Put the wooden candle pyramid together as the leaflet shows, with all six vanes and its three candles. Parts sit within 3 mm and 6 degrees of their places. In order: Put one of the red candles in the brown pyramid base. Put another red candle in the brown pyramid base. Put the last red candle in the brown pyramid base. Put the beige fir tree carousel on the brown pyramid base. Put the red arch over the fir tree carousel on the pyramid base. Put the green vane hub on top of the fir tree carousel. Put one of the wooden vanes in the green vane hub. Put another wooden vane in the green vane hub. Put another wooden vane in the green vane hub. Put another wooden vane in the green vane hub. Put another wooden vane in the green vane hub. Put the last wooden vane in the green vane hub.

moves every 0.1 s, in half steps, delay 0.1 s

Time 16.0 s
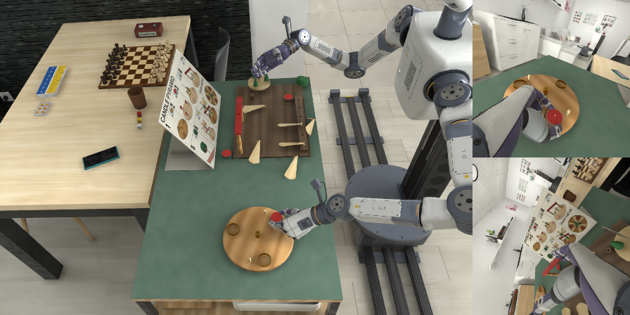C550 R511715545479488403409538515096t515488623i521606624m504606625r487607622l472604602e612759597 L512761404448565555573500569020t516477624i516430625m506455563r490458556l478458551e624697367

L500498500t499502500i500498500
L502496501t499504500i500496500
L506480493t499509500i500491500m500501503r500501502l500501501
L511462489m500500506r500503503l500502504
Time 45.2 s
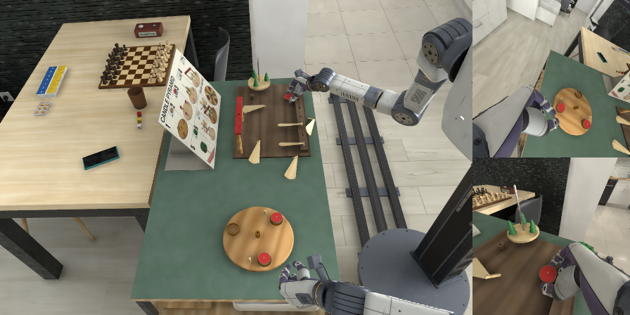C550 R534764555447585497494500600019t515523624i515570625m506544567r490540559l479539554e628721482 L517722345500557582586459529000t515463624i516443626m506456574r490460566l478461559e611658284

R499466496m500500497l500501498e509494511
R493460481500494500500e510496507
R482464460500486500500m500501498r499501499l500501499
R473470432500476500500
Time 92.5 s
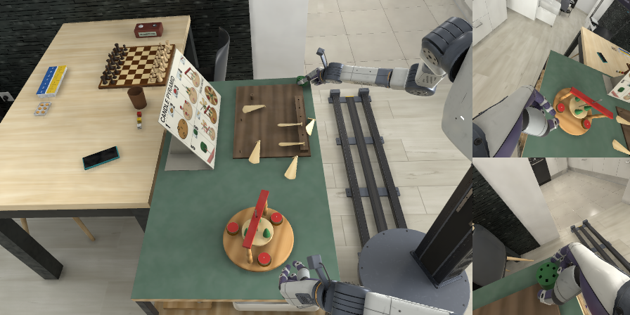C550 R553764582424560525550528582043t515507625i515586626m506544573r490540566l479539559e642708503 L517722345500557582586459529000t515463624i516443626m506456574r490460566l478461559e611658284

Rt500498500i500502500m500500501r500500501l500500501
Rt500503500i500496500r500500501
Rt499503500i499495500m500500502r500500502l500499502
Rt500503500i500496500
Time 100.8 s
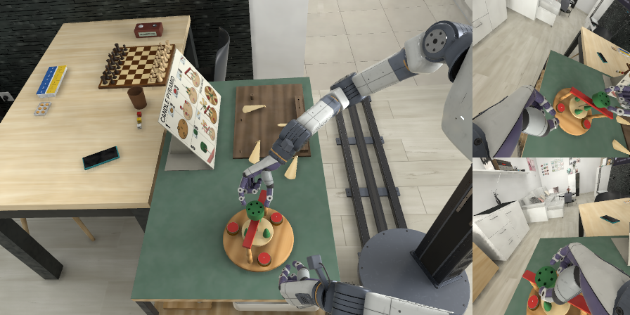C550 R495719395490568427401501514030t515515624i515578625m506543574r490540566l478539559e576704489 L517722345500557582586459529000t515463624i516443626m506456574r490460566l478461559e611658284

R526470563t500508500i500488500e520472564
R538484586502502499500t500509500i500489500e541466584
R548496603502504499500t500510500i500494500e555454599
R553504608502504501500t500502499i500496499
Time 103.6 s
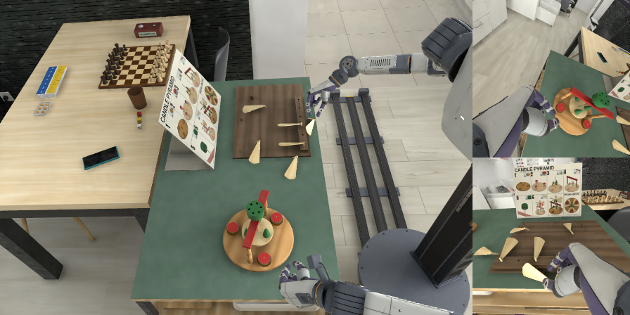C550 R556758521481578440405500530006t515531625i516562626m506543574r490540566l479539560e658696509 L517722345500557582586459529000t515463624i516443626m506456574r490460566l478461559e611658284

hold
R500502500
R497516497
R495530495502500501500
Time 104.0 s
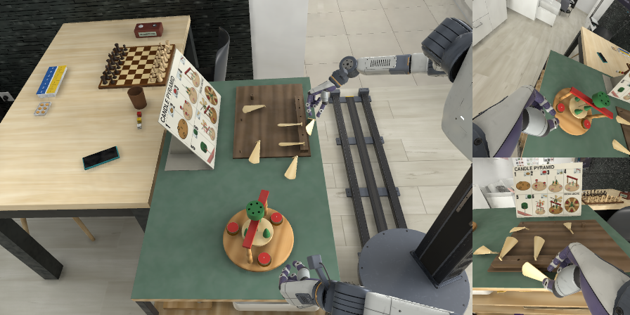C550 R556759521481578441405500530006t515531625i516562626m506543574r490540566l479539560e658696509 L517722345500557582587459529000t515463624i516443626m506456574r490460566l478461559e611658284

R497532495
R499526496
R501522498
R500520500
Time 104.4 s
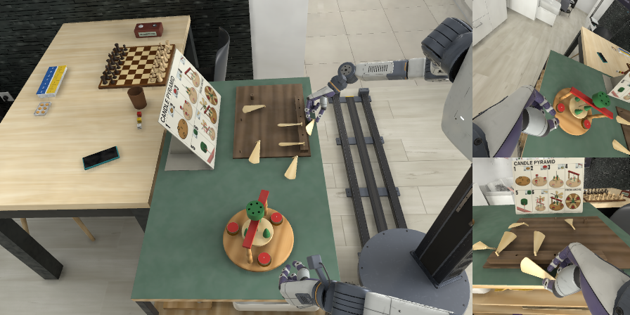C550 R556765520481579441405500530006t515531625i516562626m506543574r490540566l479539560e656699507 L517722345500557582586459529000t515463624i516443626m506456574r490460566l478461559e611658284

R500512500
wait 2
R502500501
hold
Ri499501500
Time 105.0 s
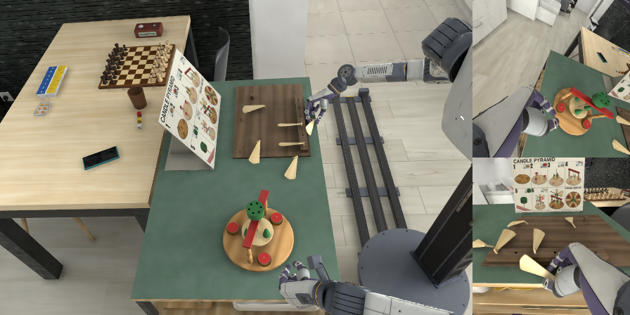C550 R556767520481579441405500530007t515531625i516562626m506543574r490540566l479539560e655701506 L517722345500557582586459529000t515463624i516443626m506456574r490460566l478461559e611658284

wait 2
R500500500t500506500i500495500
hold
Rt500506500i501494500
Rt500501499i501494500
Ri501494500
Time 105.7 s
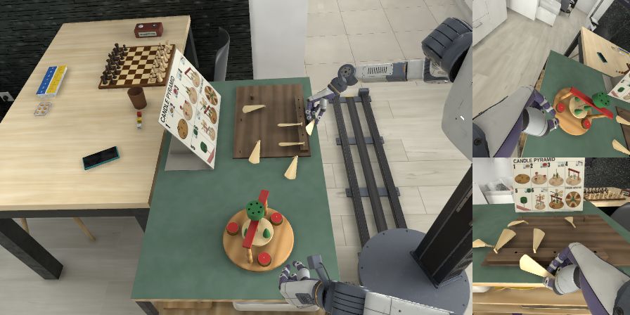C550 R556767520481579441405500530001t515534625i516557626m506543574r490540566l479539560e655701506 L517722345500557582587459529000t515463624i516443626m506456574r490460566l478461559e611658284

Rt500505499i500496500
Rt501510498i501495498m500500499r500501499l500500499
Rt501512497i501495497m500500497r500500497l500500497
Ri501497498l501500497
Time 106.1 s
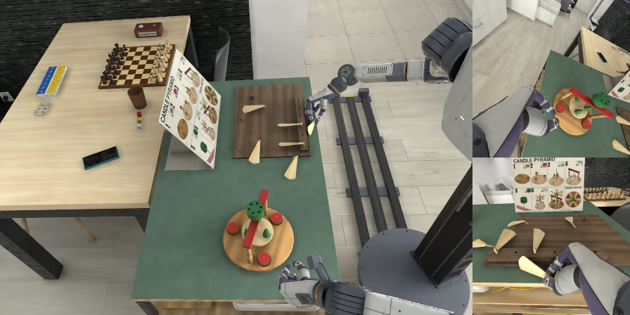C550 R556767520481579441405500530000t515534625i517551625m506543574r490540566l479539560e655701506 L517722345500557582586459529000t515463624i516443626m506456574r490460566l478461559e611658284

R498496499i500499498m500500497r500500497
R498490499m500500497r500500497l501501498
R498484501500500500500m500500497r500500497l500500498
R500484500t502506499i501495498m500500497r500500497l500500498
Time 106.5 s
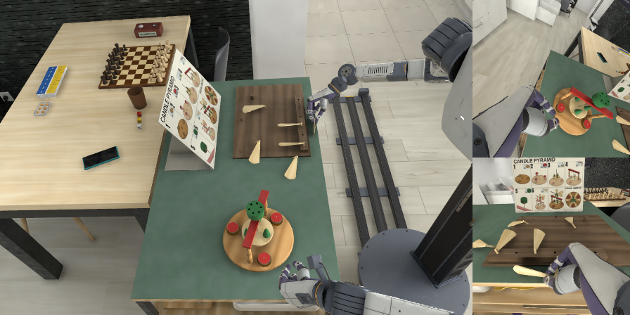C550 R556766520481579441405500530000t514538624i517551625m506543570r490540562l479539556e655700507 L517722345500557582586459529000t515463624i516443626m506456574r490460566l478461559e611658284

R500488500t501504499i500496499r500501498l500501498
R500494500m500501499l500501499
Ri501496499
Rr499501501l500500501
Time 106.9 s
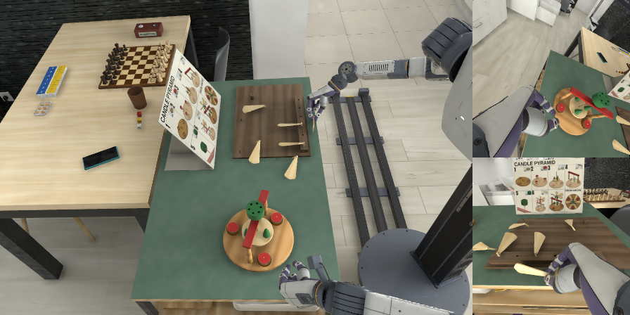C550 R556763520482579441405500530000t514539624i517553625m506543567r490541559l479540554e656699507 L517722345500557582586459529000t515463624i516443626m506456574r490460566l478461559e611658284

hold
R498488499
R494466498
R486448492
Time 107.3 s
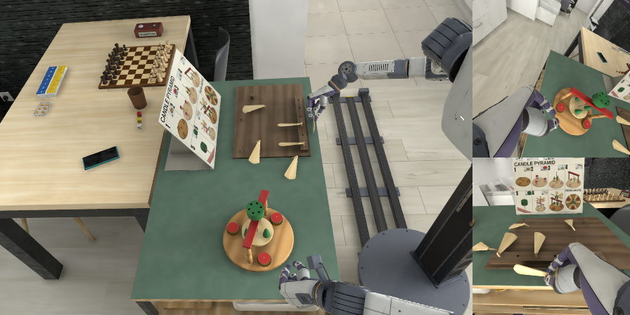C550 R556762520482579441405500530000t514539624i517552625m506544567r490541560l478540555e656698508 L517722345500557582586459529000t515463624i516443626m506456574r490460566l478461559e611658284

R475440478498502499500e507468527
R459440460499504498500e500468529
R447450437499506498500e488476528
R435462421498506499500t502504499i500495498m500500501e474488526
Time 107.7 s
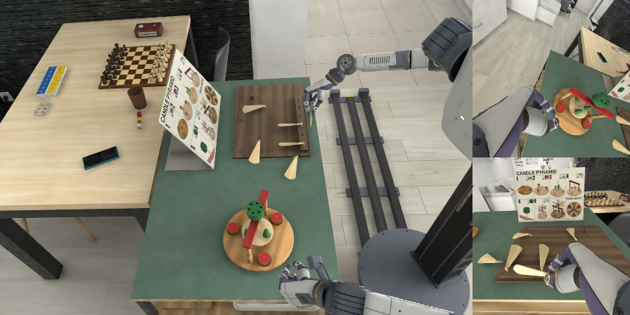C550 R550750515481579441405501531000t514539624i517552625m506544567r490541560l478540555e658692513 L517722345500557582587459529000t515463624i516443626m506456574r490460566l478461559e611658284

R431474414498506499500e460506516
R428482409497508497500e450526500
R430490410497508497500e445546482
R430496410499508498500
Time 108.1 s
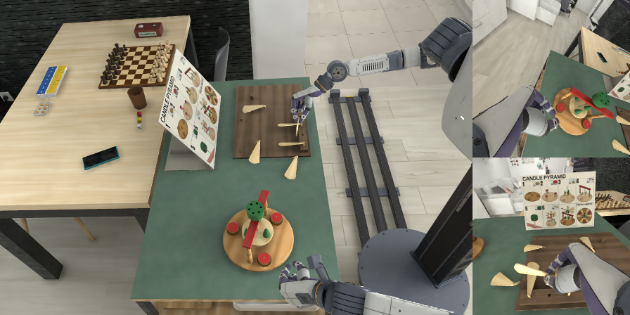C550 R536744497480578441407503536000t515538624i517552625m506544568r490541560l478540555e650693516 L517722345500557582586459529000t515463624i516443626m506456574r490460566l478461559e611658284

R430502408499508498500
R430510408497508497500
R432518410497508497500
R432526410498508499500
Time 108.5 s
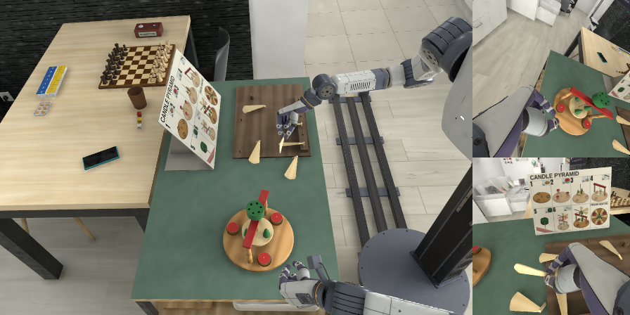C550 R520744477478578441409506541000t515538624i517552625m506544568r490541560l478540555e636707507 L517722345500557582586459529000t515463624i516443626m506456574r490460566l478461559e611658284

R436534411498508499500
R445544422499506498500i501494498
R453552437501504498500m500500499r500500499
R468558458500504500500t501506499i501493498l501500499
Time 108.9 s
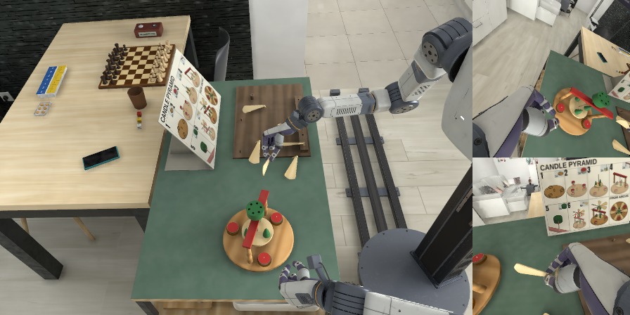C550 R506752458476577441411508546000t515538624i517552625m506544568r490541560l478540555e622718490 L517722345500557582586459529000t515463624i516443626m506456574r490460566l478461559e611658284

R484558477i502492497m500500498r500501498
R494550490t502506498i501492497m500500498l500501498
R501536498i501493497r500501498
R502522501t502505499i500496499r500500499
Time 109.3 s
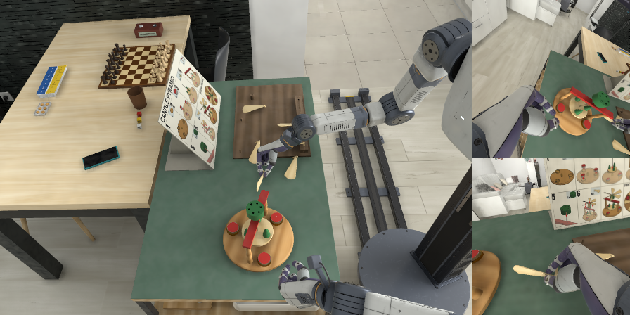C550 R502764452475577441412508547000t514538625i517551625m506544566r490542559l479541553e617721482 L517722345500557582586459529000t515463624i516443626m506456574r490460566l478461559e611658284

Ri500497499m500500501r500500501l501499501
R500502500m500500502
hold
Rr500499501l500500501
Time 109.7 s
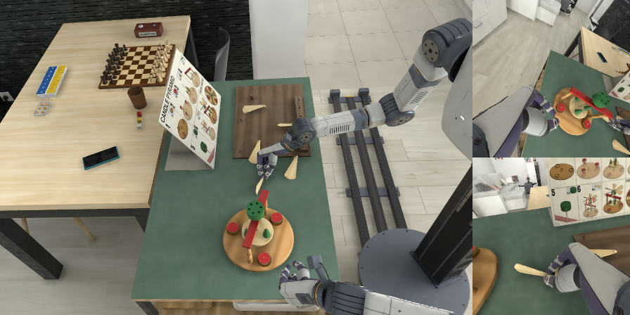C550 R502767452475577441412508547000t515538625i517552625m506544566r490542559l479541553e617721482 L517722345500557582586459529000t515463624i516443626m506456574r490460566l478461559e611658284

Rt501502499i501498499
R500498500t500499500i500499500m500500499r500500499l500500499
Rt500498500i500502500r500501499l500500499
R500498500t500496500i499504500
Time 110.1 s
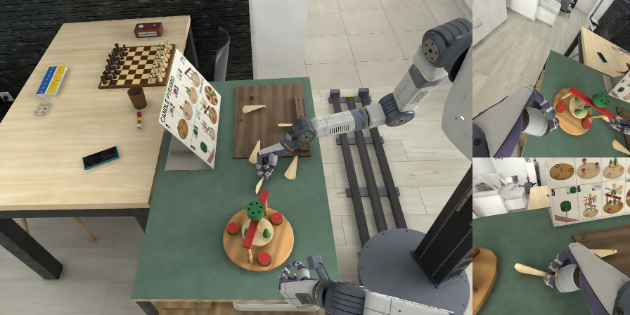C550 R502767452475577441412508547000t515538625i517552625m506544567r490541560l478540554e617721482 L517722345500557582586459529000t515463624i516443626m506456574r490460566l478461559e611658284

R499488502t500490500i498511500m500500502r500500502l500500502
R501472504t500492500i498511500r500498503l501499504
R503460505i499508500m500500502r500498504
R503456505m500500502r500498503l501499503
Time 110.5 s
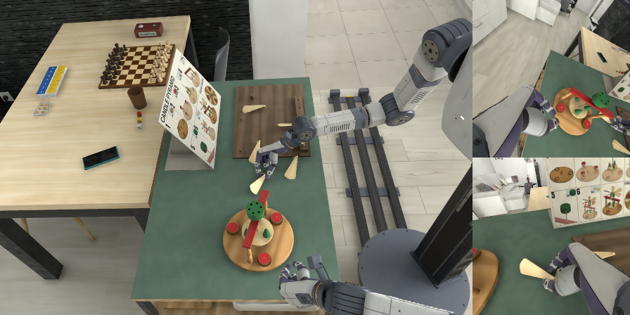C550 R502763452475577441412508547008t514529625i515561625m507544568r490541561l478540555e617721482 L517722345500557582586459529000t515463624i516443626m506456574r490460566l478461559e611658284

R501466504t501500499m500500502r500500502l500500502
R499484502m500500502r500500502l500500502
Rm500500502
R500500500m500500502r500500502
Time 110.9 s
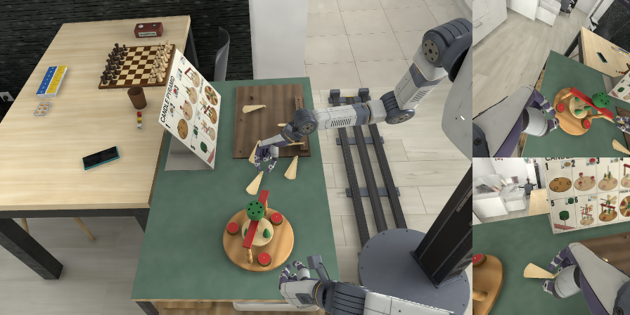C550 R502757453475577441412508547011t515528624i515565625m507544570r490540564l479539559e618720484 L517722345500557582586459529000t515463624i516443626m506456574r490460566l478461559e611658284

Rm500500502
Rm499500502
hold
Rm500500502
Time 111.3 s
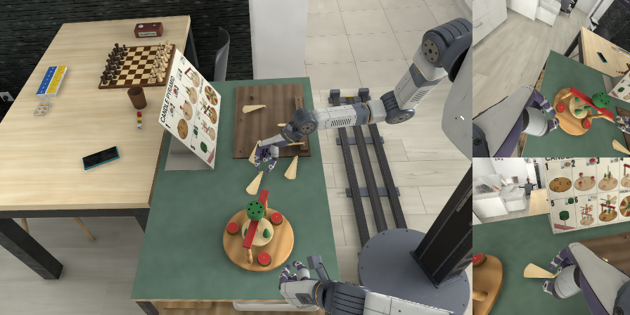C550 R502757453475577441412508547011t515528624i515565625m506544573r490540566l479539559e618720484 L517722345500557582586459529000t515463624i516443626m506456574r490460566l478461559e611658284

hold
R500500500506502500500
R501498498517502499500
R500498494532502498500
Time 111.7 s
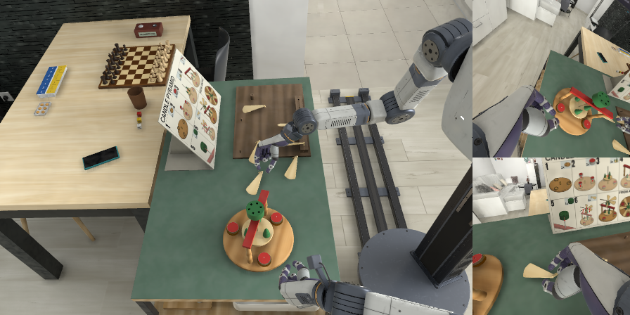C550 R502757453475578443412507548011t515528624i515565625m507544575r490540566l479539559e618721483 L517722345500557582586459529000t515463624i516443626m506456574r490460566l478461559e611658284

R500498492544504500500
R500498492550506500500
R500500492552506498500e487508463
R500500492554506499500e477502485
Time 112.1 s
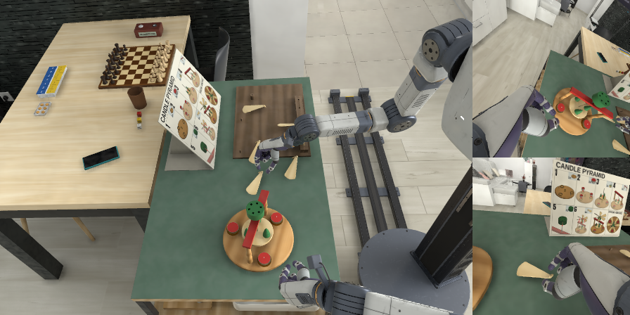C550 R502757453474591468414493550011t515528624i515565625m507544575r490540566l479539559e617723475 L517722345500557582586459529000t515463624i516443626m506456574r490460566l478461559e611658284

R500500494554506499500e475502485
R500500494555504497500
R498502491553504496500e464496488
R498502491547504496500e461494497
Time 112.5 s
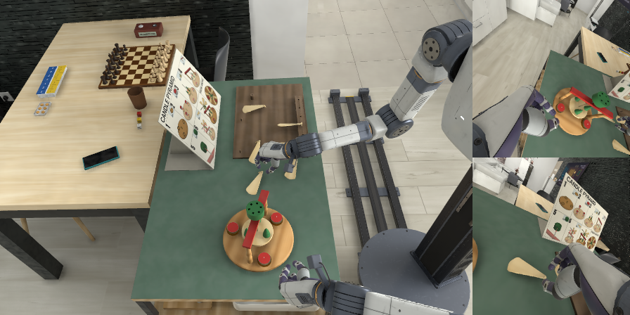C550 R502757453475596509415474547011t515528624i515565625m507544575r490540566l479539559e612724470 L517722345500557582586459529000t515463624i516443626m506456574r490460566l478461559e611658284

R499502496537504496500e472496490
R501502498521502498500
hold
hold
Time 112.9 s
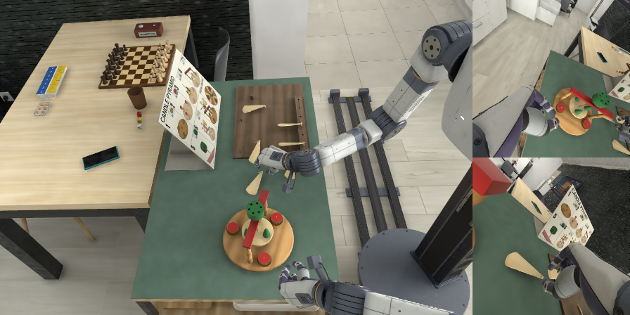C550 R502757452478591535416464540011t515528624i515565625m507544575r490540566l479539559e606723469 L517722345500557582586459529000t515463624i516443626m506456574r490460566l478461559e611658284

R500500500500500500500
Rt500498501i500503501
Rt499488502i499515502
Rt499474502i499529501
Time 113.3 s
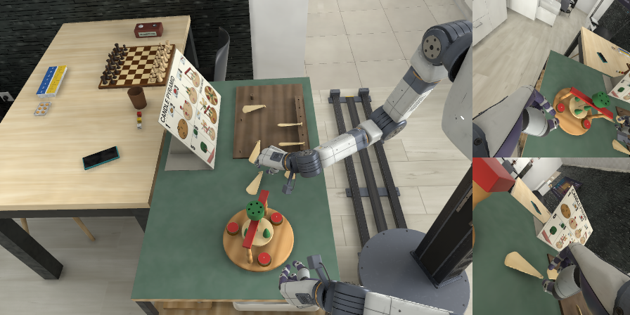C550 R502757453477591536416463540013t515527624i515567626m507544575r490540566l479539559e606723469 L517722345500557582586459529000t515463624i516443626m506456574r490460566l478461559e611658284

Rt500466499i500533498
Rt501472497i501525496
hold
hold
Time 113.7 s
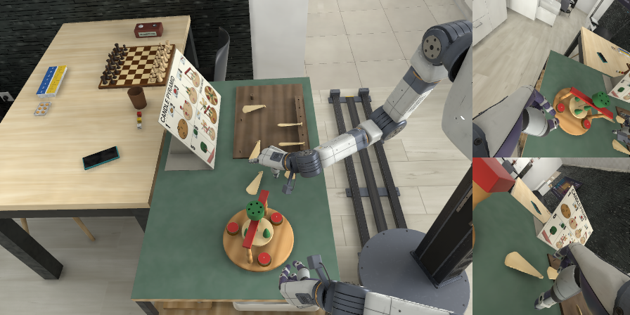C550 R502757453477591536416463540067t515492624i515603625m507544575r490540566l479539559e606723469 L517722345500557582586459529000t515463624i516443626m506456574r490460566l478461559e611658284

hold
Rt500501501i500498501
R500498500t500511501i500488501
Rt500512501
Rt500513501i500488496
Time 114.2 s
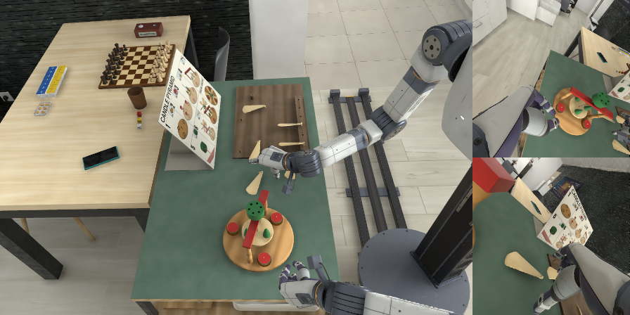C550 R502757453478591536416463540066t515491624i515599626m507544575r490540566l479539559e606723469 L517722345500557582586459529000t515463624i516443626m506456574r490460566l478461559e611658284

Ri500489488
R499502502i501488483
R495522509t500500497i501490487
R491544518498498501500t500504493i501490494
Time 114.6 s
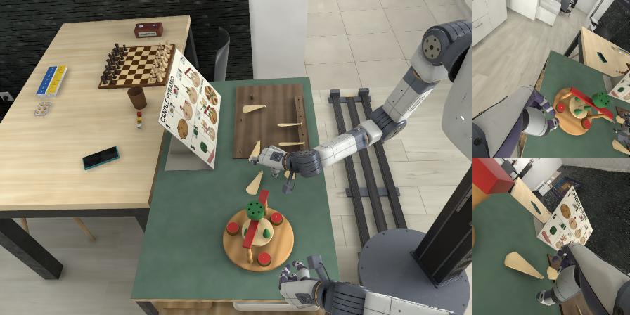C550 R502757453477591536416463540043t515504625i516581614m507544575r490540566l479539559e606723469 L517722345500557582586459529000t515463624i516443626m506456574r490460566l478461559e611658284

R491546518t500510485i501490499
R492538514t500511484i501488500
R495520509t500510488i501489500
Rt501509495i501494500
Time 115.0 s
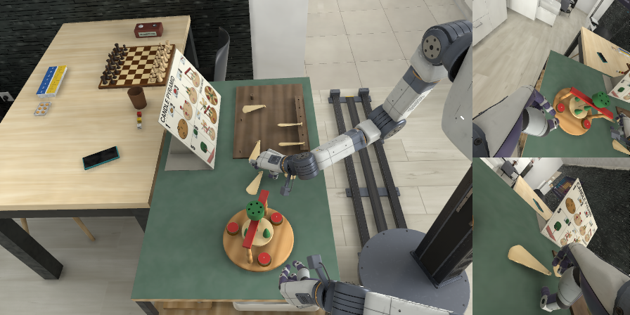C550 R500766456477591534416463540026t516514612i517568608m507544575r490540566l479539559e606723470 L517722345500557582586459529000t515463624i516443626m506456574r490460566l478461559e611658284

Rt502511498i501497499
R501500498t501510500
Rt501510500i500499500
Rt500498499i500497499m500500499
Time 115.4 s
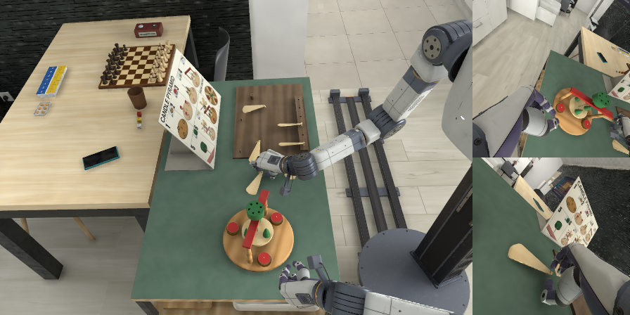C550 R500767457477591534416463540011t517527607i518561608m507544575r490540566l479539559e606723470 L517722345500557582587459529000t515463624i516443626m506456574r490460566l478461559e611658284

Rt500499499i499500500
R498500499t500501500
Ri500501501
Rt500504500m500500501
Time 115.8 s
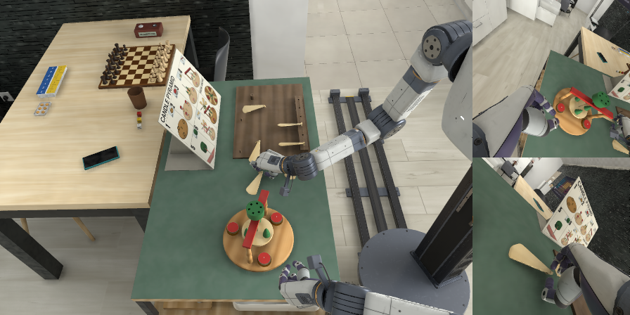C550 R500767456477591534416463540009t517529606i518561607m507544574r490540566l479539559e606723470 L517722345500557582586459529000t515463624i516443626m506456574r490460566l478461559e611658284

Rt500502499i500497499m500499500
Rt501505498i501494497m500500497r500500498l500500498
Rt500504500i500495500m499500500r500501500l500500501
Ri500496501l500500501
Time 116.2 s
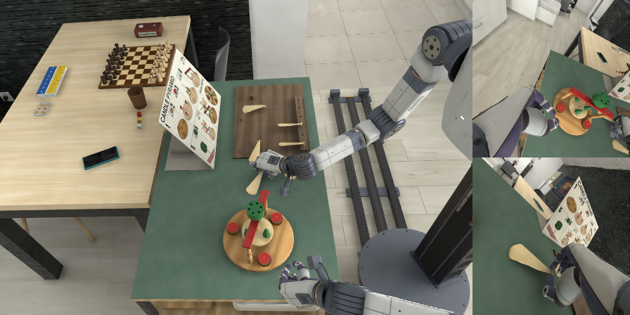C550 R500767456477591534416463540003t517533605i518558607m507543573r490540566l479539559e606723470 L517722345500557582586459529000t515463624i516443626m506456574r490460566l478461559e611658284

Rt500499501i500501501m500500502r500500501
Rt500500499i500499498m501500500r500500499l500500499
Rt501502498i501498498m500500497r500500497l501500497
Rt500503499i500496499
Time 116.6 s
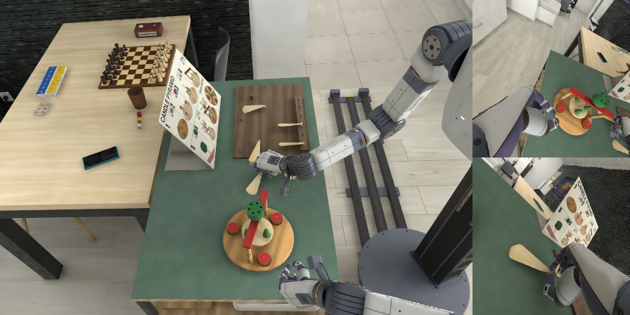C550 R500767456477591534416463540000t518535606i519556607m507543574r490540565l478539559e606723470 L517722345500557582586459529000t515463624i516443626m506456574r490460566l478461559e611658284

Rm500500497r500500497l501500497
Rt500503499m500500497r500500497
Rt500504499m500500497l500500498
Ri500497499m500500497r500500497l500500498
Rm500500497l500500498
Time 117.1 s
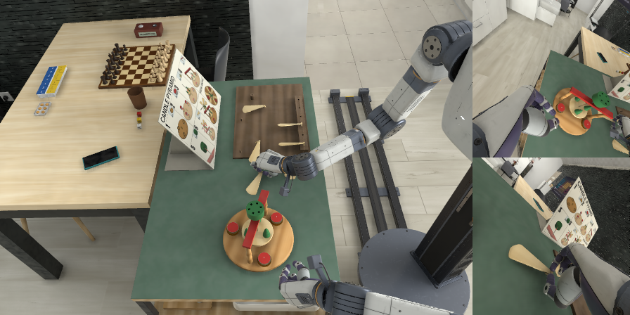C550 R500767456477591534416463540000t518536606i519555607m506544569r490540561l479539555e606723470 L517722345500557582586459529000t515463624i516443626m506456574r490460566l478461559e611658284

Rm500500497r500501498l500501498
R500498500500498500500
R501476498499496498500
R501448496497492497500i501496498m500501499r499501499l500501499
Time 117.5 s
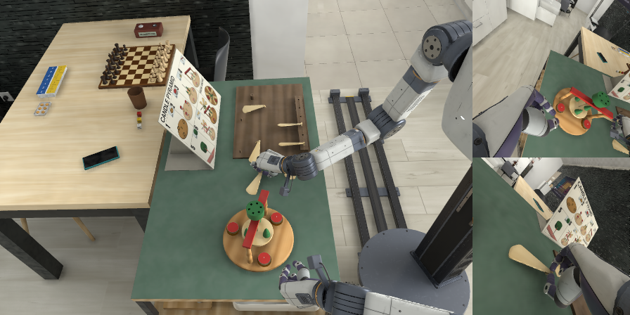C550 R500766456476591534416463539000t517536606i519555608m506544565r490541559l479540553e606723470 L517722345500557582586459529000t515463624i516443626m506456574r490460566l478461559e611658284

R500416492493484494500i501496498e495492534
R498394485491476489500r500501499e482486543
R495384472490468485500e467484536
R495386459488464482500e454482524
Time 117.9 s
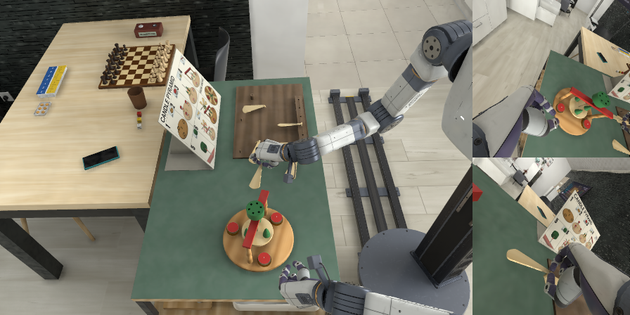C550 R500750454477594527410469531000t517537606i519554608m506544564r490542558l478541552e605721476 L517722345500557582587459529000t515463624i516443626m506456574r490460566l478461559e611658284

R495392443489460480500e439478512
R493400429489458478500e424474495
R492408419490456476500e415470478
R491418408492456475500
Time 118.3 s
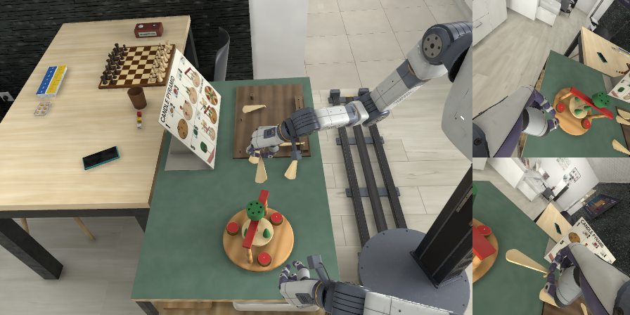C550 R499727442485598514401484505000t517537606i519554608m506544564r490542557l478541552e592716479 L517722345500557582586459529000t515463624i516443626m506456574r490460566l478461559e611658284

R491430398495456474500
R491442392495456474500
R493454386496458476500
R492468381500460477500
